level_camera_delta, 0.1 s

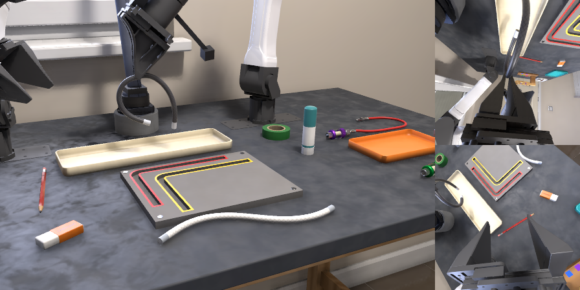R -279 163 708, 60 80 -1, -9 6 -99, 75. L -145 172 875, -63 75 -22, 33 0 -94, 8. Camera 337, 0 34 94, 100 -1 0

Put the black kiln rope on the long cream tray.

R500500500 L500503502500500500495
